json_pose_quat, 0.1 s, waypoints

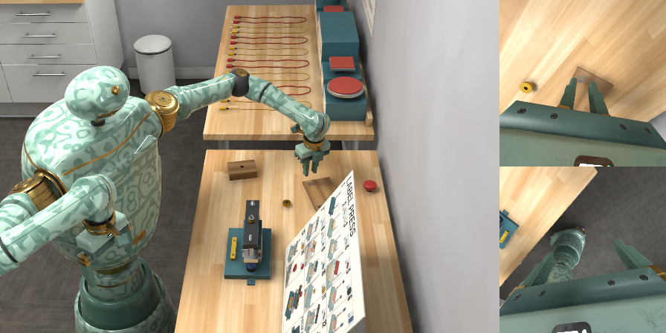R 359 -278 1143, 0 0 -100, 0 -100 0, 110. L 414 578 864, -9 5 -99, 48 88 0, 23. Base. Camera 1171 -887 2147, -45 65 -61, 84 55 -3
{"right": {"position": [0.359, -0.278, 1.143], "rotation": [0.000, -1.000, 0.000, 0.000], "gripper": 0.110}, "left": {"position": [0.414, 0.578, 0.864], "rotation": [0.050, -0.250, -0.967, -0.013], "gripper": 0.023}, "base": [0.000, 0.000, 0.000]}

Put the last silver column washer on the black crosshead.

{"right": {"position": [0.360, -0.278, 1.143]}, "left": {"position": [0.414, 0.578, 0.839], "rotation": [0.051, -0.248, -0.967, -0.012]}, "base": [0.000, 0.000, 0.001]}
